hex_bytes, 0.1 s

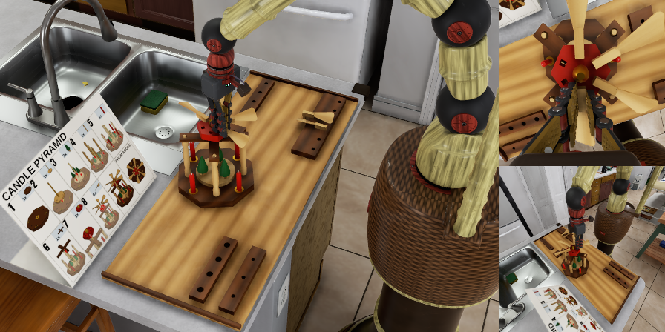R -70 1151 1309, 0 100 1, 67 -1 74, 11. Base. Camera 1385, 0 70 71, 100 0 0

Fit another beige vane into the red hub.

8007FE7EE8017D7800FF3800800800
